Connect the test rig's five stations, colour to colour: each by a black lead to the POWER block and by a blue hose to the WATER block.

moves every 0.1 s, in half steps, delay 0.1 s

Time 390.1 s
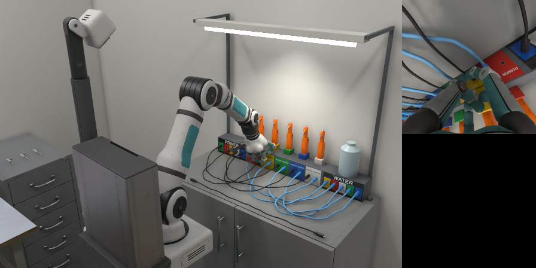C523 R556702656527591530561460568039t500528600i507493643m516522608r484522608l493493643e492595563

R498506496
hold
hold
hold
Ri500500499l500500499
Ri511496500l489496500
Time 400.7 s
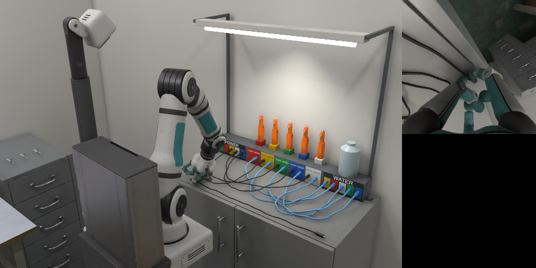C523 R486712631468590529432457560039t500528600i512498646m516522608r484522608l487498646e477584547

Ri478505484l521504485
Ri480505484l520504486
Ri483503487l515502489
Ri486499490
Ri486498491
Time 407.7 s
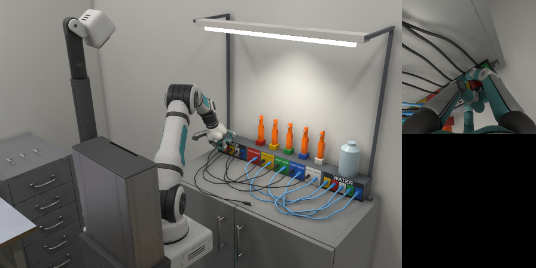C523 R516703692528591531561458567039t500528600i505495643m516522608r484522608l491495644e478606582

R503502500
R501502498
R500502497
R500502497
R500502497
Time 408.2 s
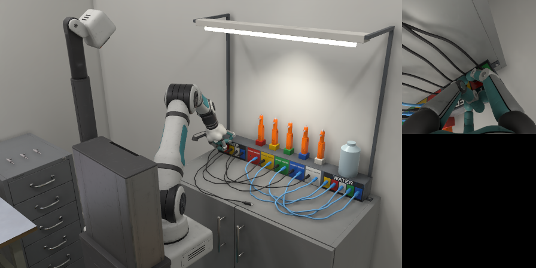C523 R515703691529591531561458567039t500528600i506497643m516522608r484522608l491498644e478605581

hold
hold
Ri504498500l497499498
Ri511496501l489496500
Ri511496501
Ri511497502l491497502
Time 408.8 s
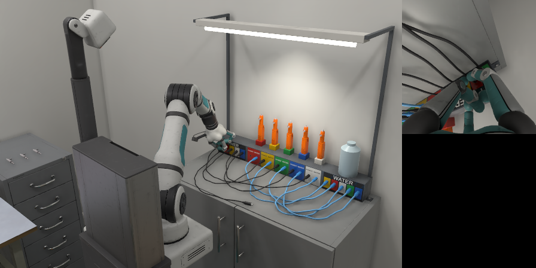C523 R515704691529591531560457567039t500528600i508497642m516522608r484522608l489498642e478605581

Ri503500503l500499503
Ri499501503l504500503
Ri496501502
hold
Ri498501500l502501500
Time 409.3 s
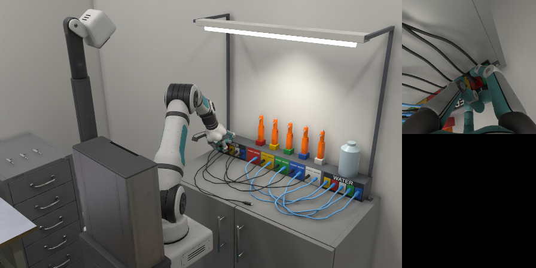C523 R515704691529590531560457567039t500528600i516495646m516522608r484522608l484495646e478605581

hold
hold
R501504498504500498500
R503510500505500497500
hold
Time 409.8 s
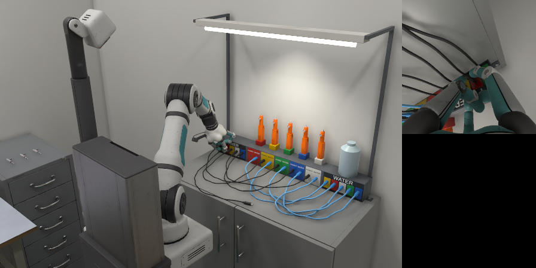C523 R516704692530589533560455566039t500528600i514496646m516522608r484522608l486496646e478605581

R501504498501500498500
hold
hold
Ri489503496l511503496
Ri478507485l522507485
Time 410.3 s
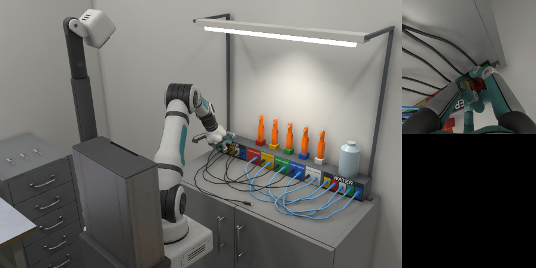C523 R516705692530589534560455566039t500528600i513496646m516522608r484522608l486496646e478605581

Ri479507485l522507484
Ri478506484l521507484
Ri478505483l522505483
Ri478504483l522504483
hold
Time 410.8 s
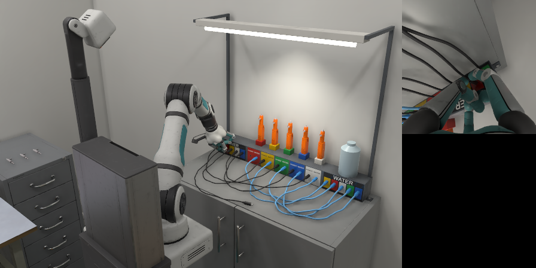C523 R515705691530589533560455566039t500528600i509499644m516522608r484522608l491499644e477605581

hold
hold
R503500503
R506500505503500497500
R508498506505500497500
R509496508505498497500
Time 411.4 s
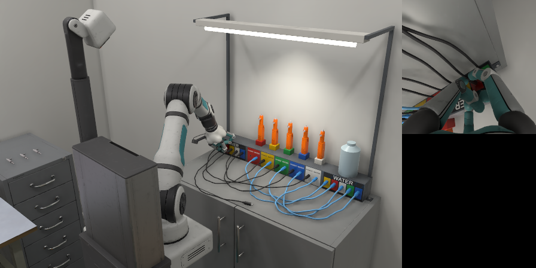C523 R516705692531589534559454566039t500528600i509498644m516522608r484522608l491498644e477605581

R512496510505500497500
R514496511507500495500
R513496513507500495500
R513496513505500497500
R514496514507500495500
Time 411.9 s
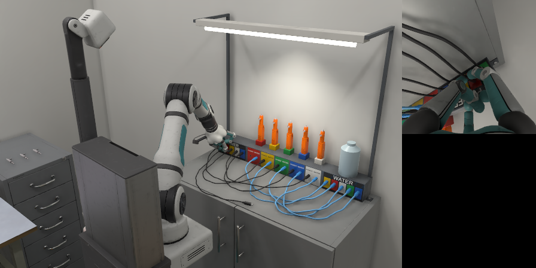C523 R517704693534586538557449564038t500528600i509494644m516521608r484522608l491494644e477605581

R514496514507500495500
R514496514
hold
hold
hold
hold
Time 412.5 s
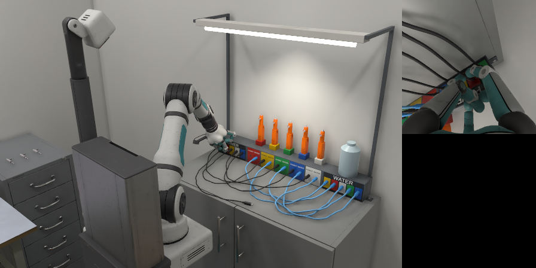C523 R518704694535585539556447564039t500528600i509490644m516521608r484522608l491490644e477605581

R512498510504500498500
R508500506
R504504501
R500506497
R497506495l522510483
R498504496i477507483l522507483
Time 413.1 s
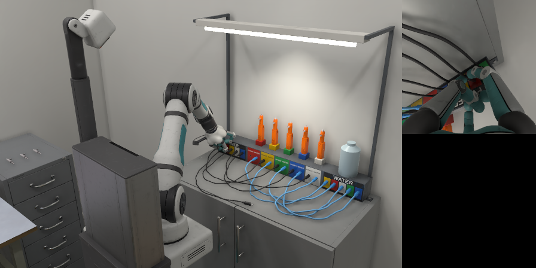C523 R517705693536584540556446563039t500528600i509495644m516522608r484522608l491495644e477604580

Ri477504483l522503484
hold
hold
Ri511497500l489497500
hold
Ri511497500l489497500
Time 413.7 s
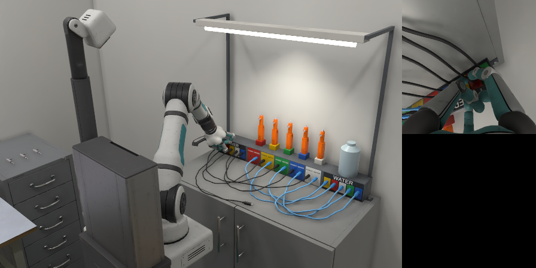C523 R517705693536584541556446563039t500528600i512496642m516522608r484522608l488496642e477603580

Ri512497500l488497500
Ri513497502l489498501
Ri512497505l491498504
Ri506499506l497499505
R501506498i496502503l508501502
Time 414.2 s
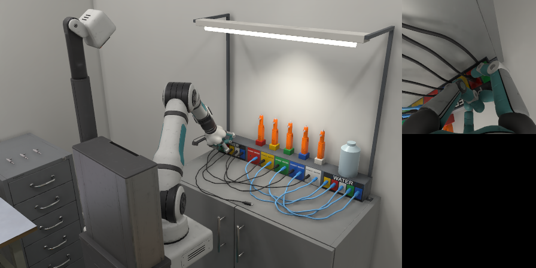C523 R517704693536584541556446563039t500528600i519494642m516522608r484522608l480495642e476603579

Ri490504500l512502500
Ri489504500l512501500
Ri489502499l510501499
Ri493500499l500500499
R500498497i497498497l495499498
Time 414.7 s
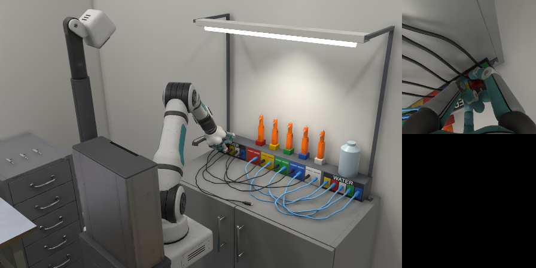C523 R516705693536584541556446563039t500528600i511497645m516522608r484522608l490496645e477603580

R496482492499500502500i505496498l488498500
R491464480495502503500i511495500l488498499
R492456452493512505500i512497500l496499500
R498462429494520508500i503500502l504501502
R501478447496516505500i497502502l508502501
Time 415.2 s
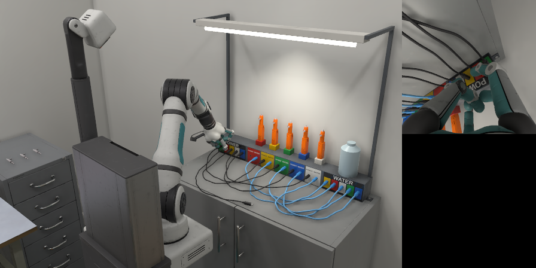C523 R515697683536587534563450560039t500528600i520493644m516522608r484522608l481494644e475597572

R502494481i493503502l507502502
Ri495502502l503500502
Rl501500502
R501500496
R505496463499512502500
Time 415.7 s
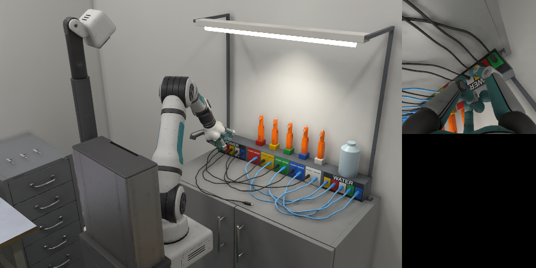C523 R515696681536587533565451558039t500528600i514495647m516522608r484522608l486496647e475596571

R510492418497528503500
R517496390497538503500
R521504381497542503500
R523508380497544503500
R523510380499546502500
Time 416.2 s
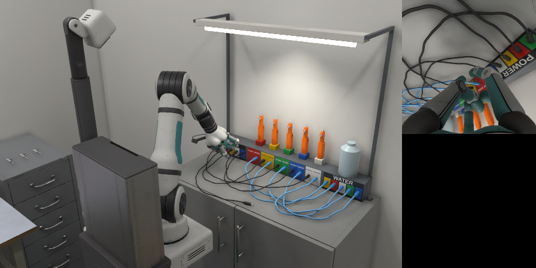C523 R519695656542589520581454537039t500528600i513495647m516522608r484522608l486496647e474589560

R523510380499546502500
R524510381499544502500
R526510379497544503500
R524510378497544503500
R523510382499544502500
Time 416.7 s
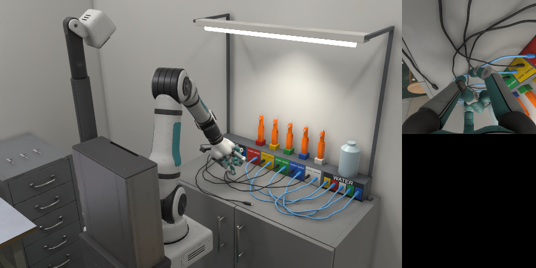C523 R526698622544590501590456500039t500528600i513495647m516522608r484522608l486496647e472582545

R523510385499544502500
R520510395499538502500
R518508411499532502500
R513506433499526502500
R509506454500518500500
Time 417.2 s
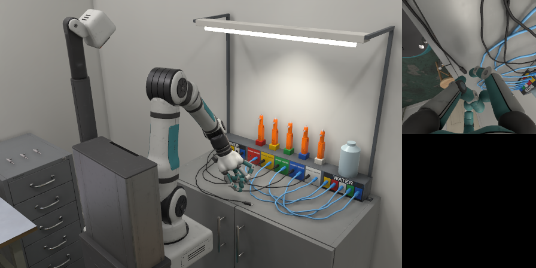C523 R531700594540591485585458469039t500528600i513495647m516522608r484522608l486496647e471579532

R506504474500510500500
R503502490
hold
hold
hold
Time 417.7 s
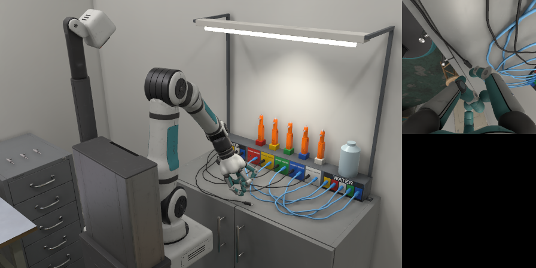C523 R532700589539591483583458463039t500528600i513495647m516522608r484522608l486496647e470579530

hold
R500502500
hold
R500502500
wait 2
R502524501500502500500
R503544500500506500500
R503548500500506500500
R503542500
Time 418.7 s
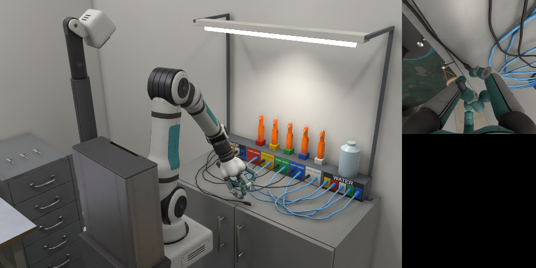C523 R532705589538591482582458461039t500528600i513495647m516522608r484522608l486496647e473580534

R500534500
R498524499
R498514499
Ri502498501l500497501
Ri503495502l500494501
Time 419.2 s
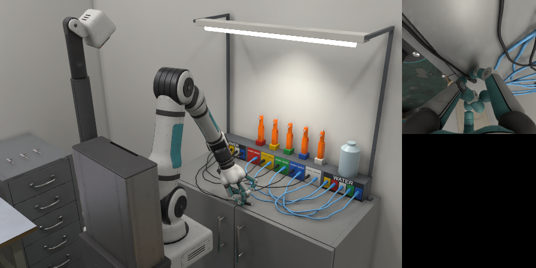C523 R532712590538591482582458460039t500528600i512498646m516522608r484522608l487498646e475581540

Ri504493503l499492502
Ri490499497l512498497
Ri479504485l522503485
Ri480504486l519504486
Ri485502489l514502489
Ri486500491l512500492
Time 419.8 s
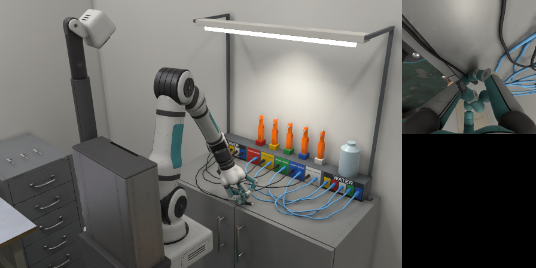C523 R532713589538591482582458460039t500528600i508500643m516522608r484522608l493500643e476581540

R501502498i489499493
hold
hold
hold
hold
R501500498
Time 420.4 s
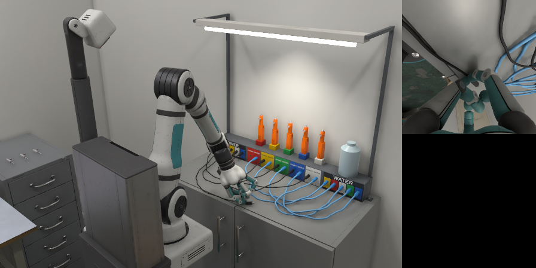C523 R532712589538591482582458460039t500528600i507500642m516522608r484522608l494500642e476581540

R504484498
R510464498
R522448505502492501500
R536442513502484501500
R544442525499476502500
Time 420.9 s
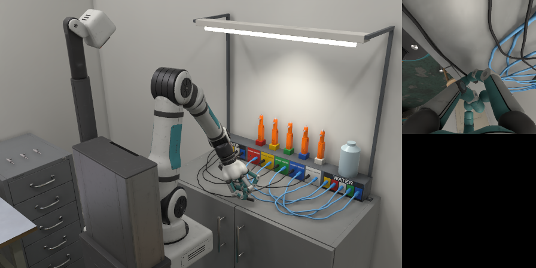C523 R536703590538591484583458464039t500528600i507499642m516522608r484522608l494499642e473580533

R549448535499468502500
R547462543500464503500
R541474548502462501500
R537480553502460501500
R534482553500460503500
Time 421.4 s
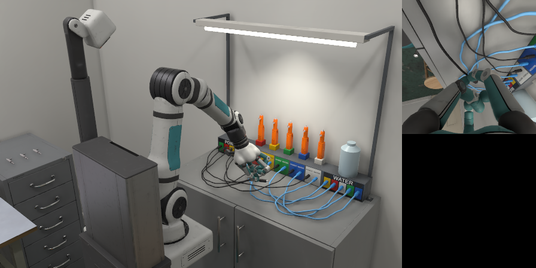C523 R547692600540592495591460489039t500528600i507499642m516522608r484522608l494499642e474580533

R526486557500460503500
R514490563500460503500
R497496574500460503500
R479504583500458503500
R465510588500458503500
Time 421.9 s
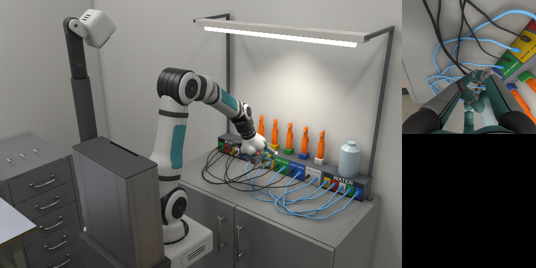C523 R552689619536593509590463524039t500528600i507499642m516522608r484522608l494499642e479582539

R461514587502460501500
R460516588502462501500
R459520585500464503500
R460532581499466502500
R467544576499472502500
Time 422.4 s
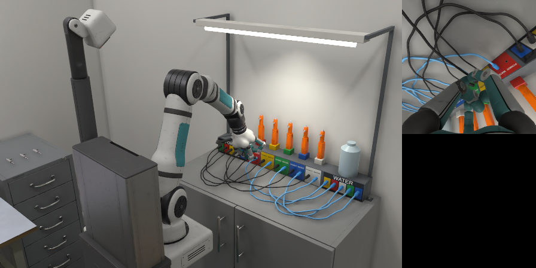C523 R541692644528594521575465556039t500528600i507499642m516522608r484522608l494499642e482586551

R484546567500480503500
R500540557502486501500
R509528543502490501500
R510518532
R509510515
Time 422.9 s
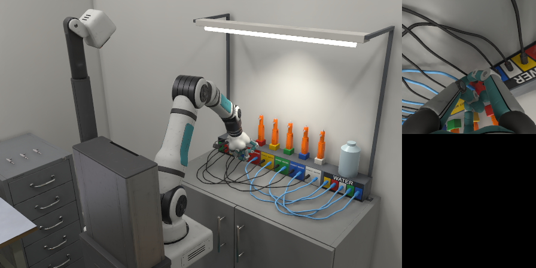C523 R538703662523594525563467570039t500528600i507499642m516522608r484522608l494499642e486595566

hold
R500500497501498498500
hold
R501500498
R506498502504502498500
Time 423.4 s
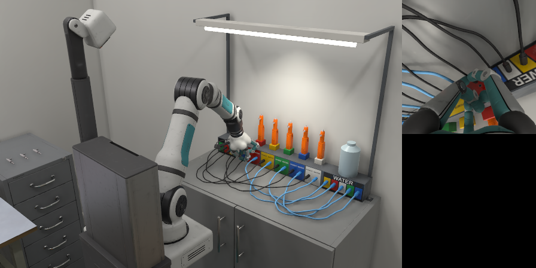C523 R539704664523594525562466570039t500528600i507499642m516522608r484522608l494499642e487596567

R509496508505502497500
R508496506503500497500
R507500503
R506502502
R505500504
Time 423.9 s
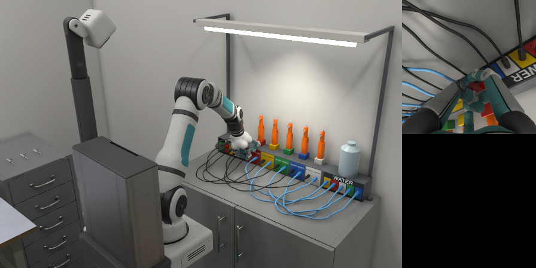C523 R541704666525593527562463569039t500528600i507499642m516522608r484522608l494499642e487597568

R505498507
R505500507
hold
hold
hold
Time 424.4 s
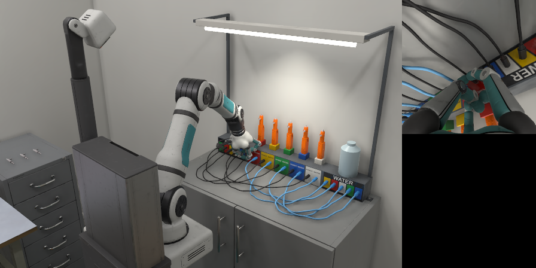C523 R542704667524593527562464569039t500528600i507496643m516522608r484522608l494496643e488597569

R505498504505500497500
R506496505508500493500
R507496508509500492500
R507498508509500492500
hold
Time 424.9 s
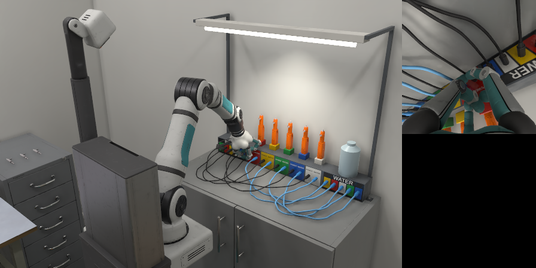C523 R542703668528591531561458568039t500528600i507494643m516522608r484522608l494493643e487597568

hold
R505500504
hold
R502502501
R501502498
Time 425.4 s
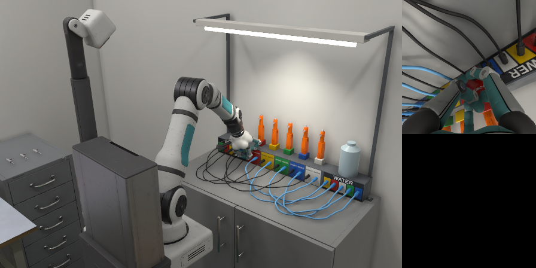C523 R542703668529590532560457567039t500528600i507494643m516522608r484522608l493494643e487596568

R500502497
R498502496
hold
hold
hold
Ri509497501l491497501
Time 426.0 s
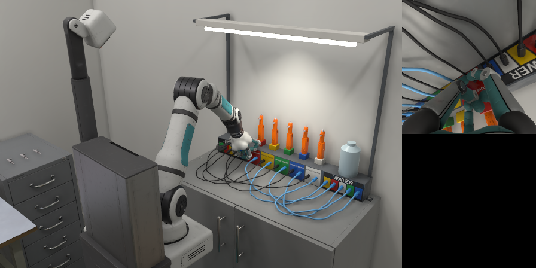C523 R542703667529590533560456567039t500528600i507496643m516522608r484522608l493497643e487596567

Ri511496500l489496500
hold
Ri507498503l492498503
Ri500501503l499501503
Ri497502503l503502503
